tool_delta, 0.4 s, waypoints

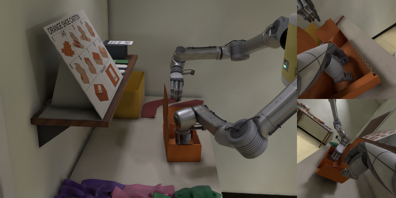R 156 630 1690, -6 88 -47, -10 -48 -87, 25, tips 15 30 134, 25 71 136, 6 71 136, -11 72 131. L 170 785 1435, 0 100 0, -1 0 -100, 38, tips 14 -22 133, 25 -77 134, 7 -76 134, -11 -79 132. Base. Camera 803, 0 35 94, 100 -1 0

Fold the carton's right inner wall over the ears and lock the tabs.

R495480501495500502501t500499500i500501500m500500500r500500500 L501503516500499500485t501490499i499504500m500500500r500500500
